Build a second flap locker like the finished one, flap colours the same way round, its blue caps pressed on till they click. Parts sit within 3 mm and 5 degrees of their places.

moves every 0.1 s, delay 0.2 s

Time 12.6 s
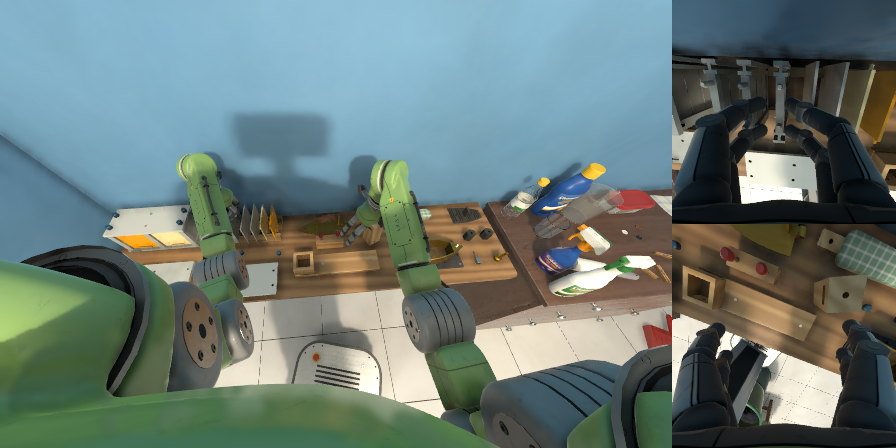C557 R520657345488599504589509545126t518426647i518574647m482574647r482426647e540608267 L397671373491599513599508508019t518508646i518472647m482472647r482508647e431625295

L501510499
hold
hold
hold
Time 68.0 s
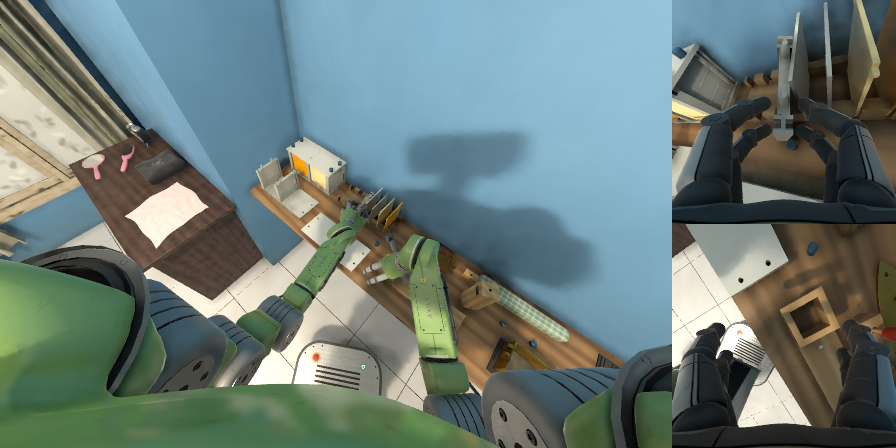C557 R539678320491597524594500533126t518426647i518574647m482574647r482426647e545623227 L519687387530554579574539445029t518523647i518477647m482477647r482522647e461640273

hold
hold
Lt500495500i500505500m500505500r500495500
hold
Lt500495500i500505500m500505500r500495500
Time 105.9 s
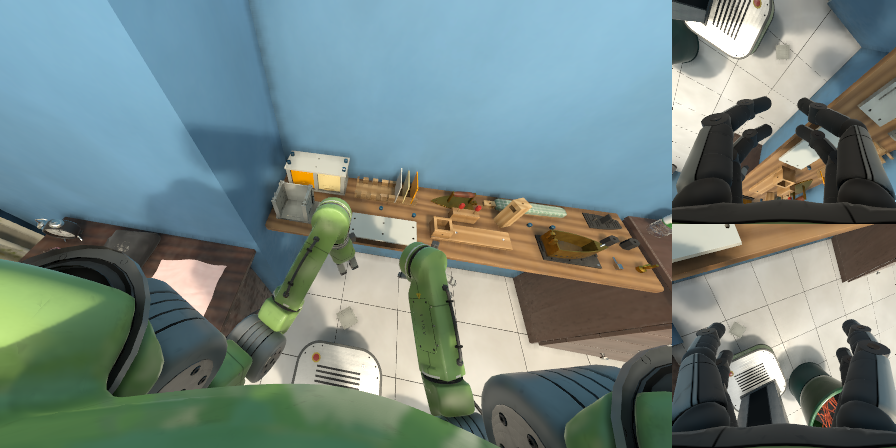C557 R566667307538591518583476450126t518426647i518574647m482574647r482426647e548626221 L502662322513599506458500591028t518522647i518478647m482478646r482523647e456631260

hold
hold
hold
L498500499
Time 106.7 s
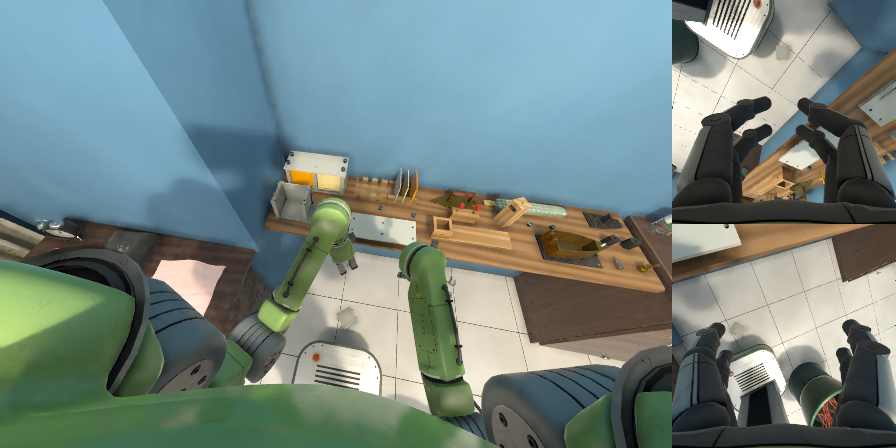C557 R565668307537591518583476450126t518426647i518574647m482574647r482426647e547626221 L501663322512599506458500591028t518522647i518478647m482478646r482523647e454631260

R499514499e500516500 L499515499e500516500
R499518499e500518500 L499518499e500518500
R499521499e500519500 L499521499e500520500
R500523499e500521499 L500524499e499522499
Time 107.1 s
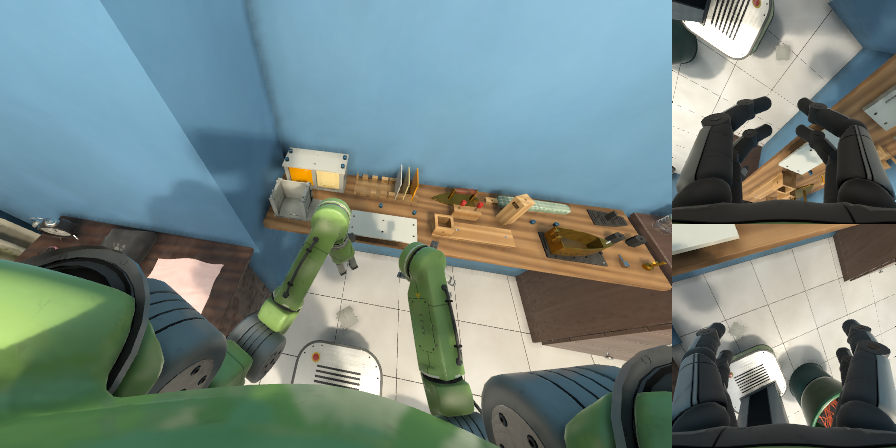C557 R564668307537591518583476450126t518426647i518574647m482574647r482426647e546626221 L501663322512599506458500591028t518522647i518478647m482478646r482523647e453631260

R500525499e500523499 L500524499e500523499
R500523499e500523500 L500523499e500523500
R500521499e500522500 L500521500e500523500
R500521499e500522500 L500521500e500522500
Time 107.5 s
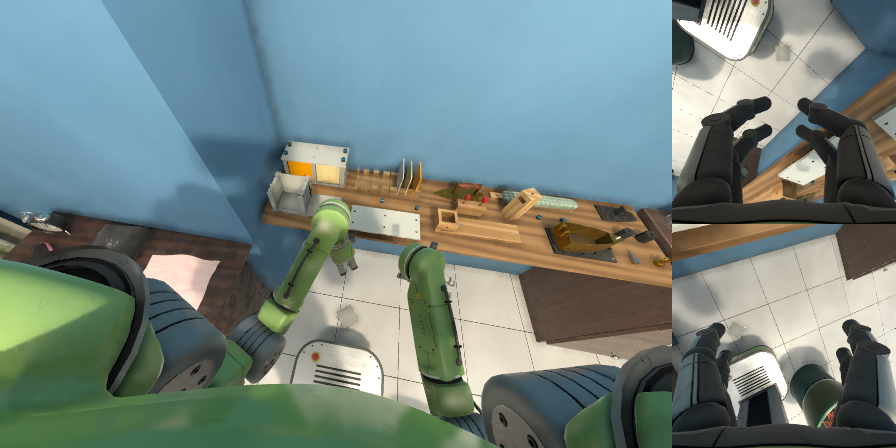C557 R564669307537591518583476450126t518426647i518574647m482574647r482426647e546626220 L501664322512599506458500591028t518522647i518478647m482478646r482523647e453632260

R499521500e500522500 L499521499e500522500
R499522500e500523500 L499523499e500523500
R500522499e500523500 L500522499e500523500
R500522499e500523500 L500522499e500522500
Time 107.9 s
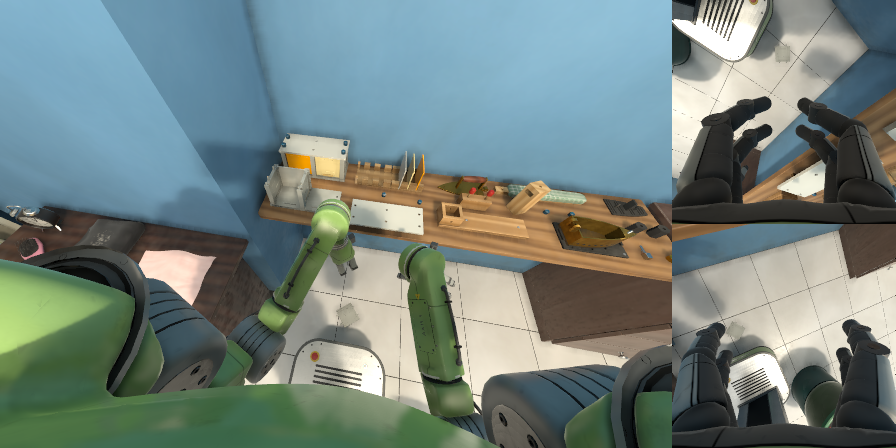C557 R564669307537591518583476450126t518426647i518574647m482574647r482426647e546626220 L501664322512599506458500591028t518522647i518478647m482478646r482523647e453632260

R500522499e500522500 L500521499e500522500
R499522499e500522500 L500522499e500522500
R499521499e500521500 L500521500e500521500
R500519500e500520500 L499519499e500520500
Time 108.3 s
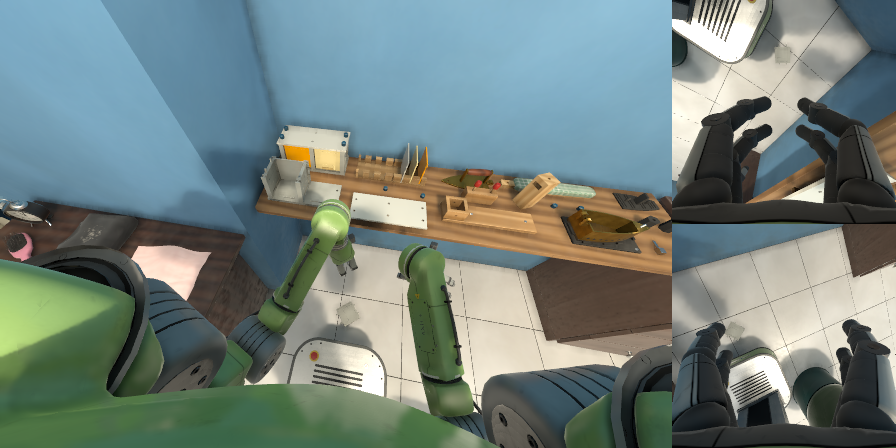C557 R564669307537591518583476450126t518426647i518574647m482574647r482426647e546626220 L501664322512599506458500591028t518522647i518478647m482478646r482523647e453632260

R500519499e500520500 L499518499e500520500
R500521499e500521500 L500521499e500521500
R500521499e500521500 L500521500e500521500
R500520499e500521500 L500520500e500521500
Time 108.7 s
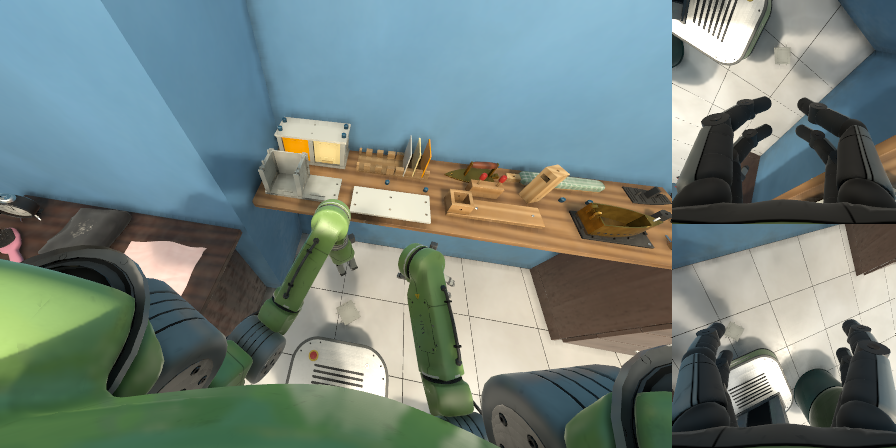C557 R564669307537591518583476450126t518426647i518574647m482574647r482426647e546627220 L501664322512599506458500591028t518522647i518478647m482478646r482523647e453633260

R499519500e500520500 L500519499e500520500
R499519500e500520500 L500519499e500520500
R500520499e500520500 L499521499e500521500
R500521499e500521500 L499521499e500521500
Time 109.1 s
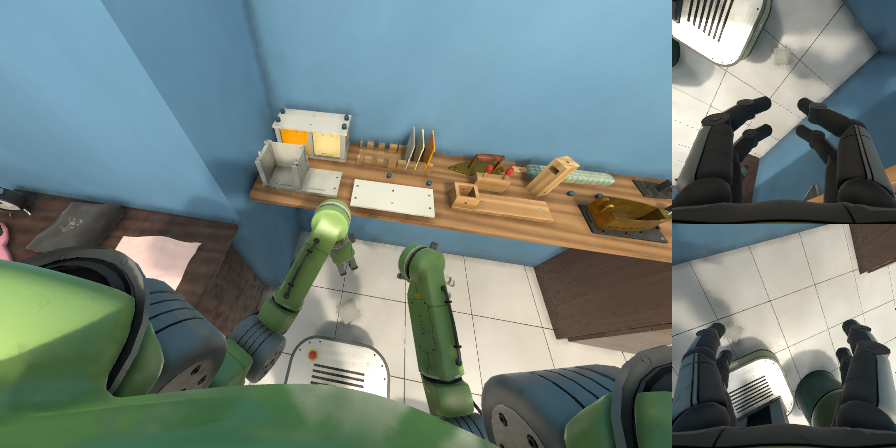C557 R564669307537591518583476450126t518426647i518574647m482574647r482426647e546626220 L501664322512599506458500591028t518522647i518478647m482478646r482523647e453632260

R500520499e500521500 L500520499e500520500
R500519500e500520500 L500520500e500520500
R500520499e500520500 L500520500e500520500
R499519499e500520500 L499518499e500520500
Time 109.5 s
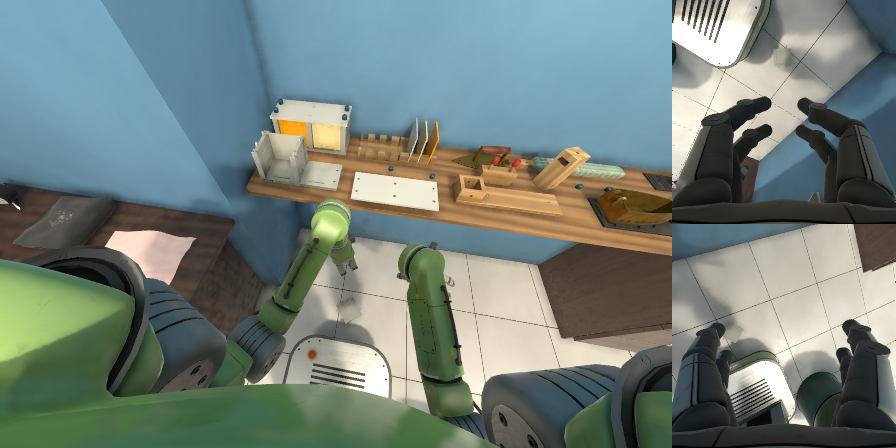C557 R564669307537591518583476450126t518426647i518574647m482574647r482426647e546627220 L501664322512599506458500591028t518522647i518478647m482478646r482523647e453633260

R499519500e500520500 L499519499e500520500
R500520499e500520500 L500521499e500521500
R500520499e500521500 L500521500e500521500
R500519500e500521500 L500519500e500520500
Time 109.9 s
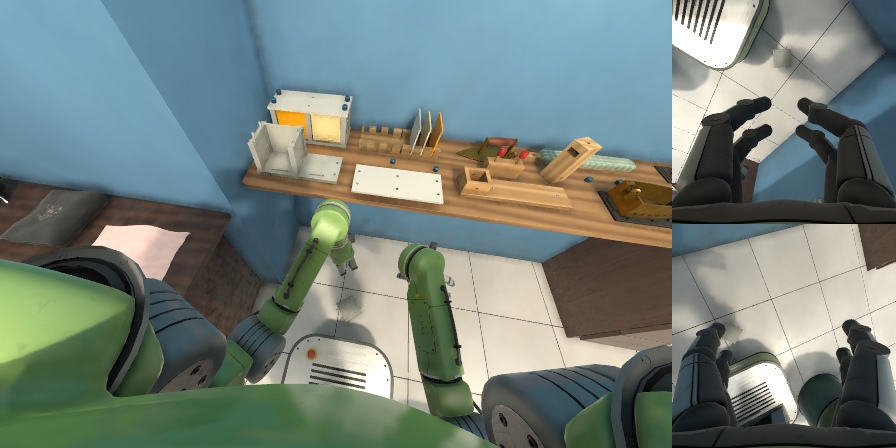C557 R564669307537591518583476450126t518426647i518574647m482574647r482426647e546627220 L501664322512599506458500591028t518522647i518478647m482478646r482523647e453633260

R500519500e500520500 L500519499e500520500
R500520499e500520500 L500519499e500520500
R500520499e500520500 L500520499e500520500
R499519500e500519500 L499519500e500520500
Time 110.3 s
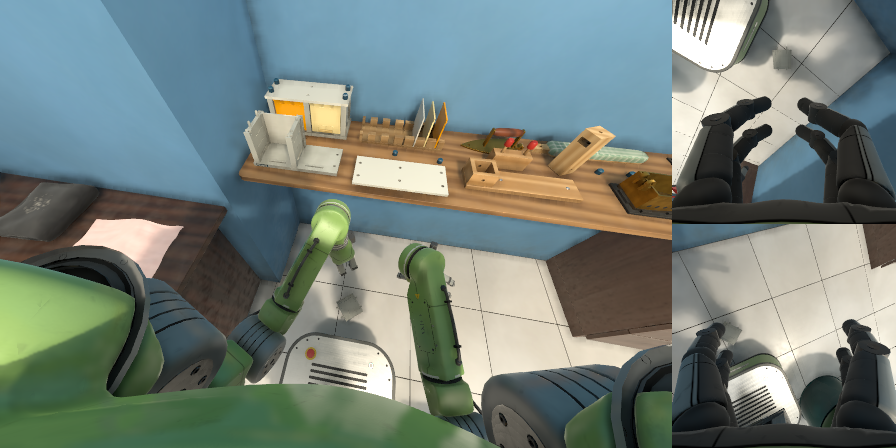C557 R564669307537591518583476450126t518426647i518574647m482574647r482426647e546627220 L501664322512599506458500591028t518522647i518478647m482478646r482523647e453633260

R499519499e500519500 L499519500e500520500
R500520499e500520500 L500520499e500520500
R500520500e500520500 L500520499e500520500
R500518500e500520500 L500518499e500519500
